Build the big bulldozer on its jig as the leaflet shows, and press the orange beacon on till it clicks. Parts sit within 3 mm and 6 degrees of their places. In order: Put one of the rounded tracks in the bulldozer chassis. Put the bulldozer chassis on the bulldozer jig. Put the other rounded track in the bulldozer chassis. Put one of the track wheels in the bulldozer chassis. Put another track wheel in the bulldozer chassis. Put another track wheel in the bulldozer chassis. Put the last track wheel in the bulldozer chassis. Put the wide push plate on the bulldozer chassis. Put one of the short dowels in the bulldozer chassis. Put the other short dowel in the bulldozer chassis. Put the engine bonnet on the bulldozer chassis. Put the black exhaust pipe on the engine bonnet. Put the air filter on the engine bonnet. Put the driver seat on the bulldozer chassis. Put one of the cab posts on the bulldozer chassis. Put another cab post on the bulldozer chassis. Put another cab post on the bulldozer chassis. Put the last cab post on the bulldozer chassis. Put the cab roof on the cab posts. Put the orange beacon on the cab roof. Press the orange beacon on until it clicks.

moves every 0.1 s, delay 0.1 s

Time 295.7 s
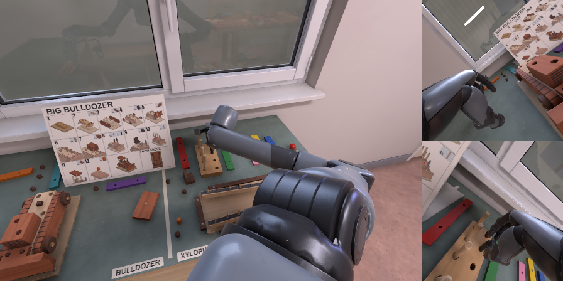C542 R500641398500600500479500598030t517524623i526570624m506570625r487540567e574594314 L337627293492594533523534409035t517489623i527419625m506456575r487459567e409602194 E442542

R500509500t500510498i500497499m500496498r500500498
R500504500t500501500i500501500m500499500r500499500
Rt500505499i500498500m500497499r500500499
Rt501509498i500495500m500495499r500500497
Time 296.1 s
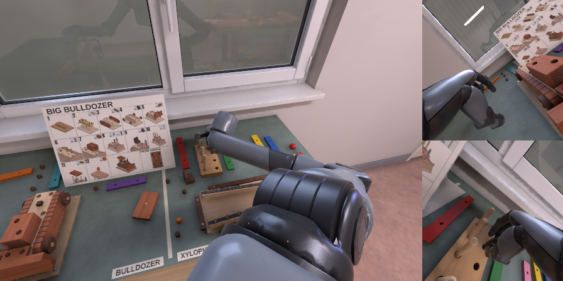C542 R500645398500600500479500598022t517529623i525568624m506567624r487540566e574595313 L337627293492594533523534409035t517489623i527419625m506456575r487459567e409602194 E442542

Rt500498501i500500501m500499501r500500501
Rt500499501i500497500m500497501r500500501
Rt499493502i500497500m500497501
Ri500495500m500495500
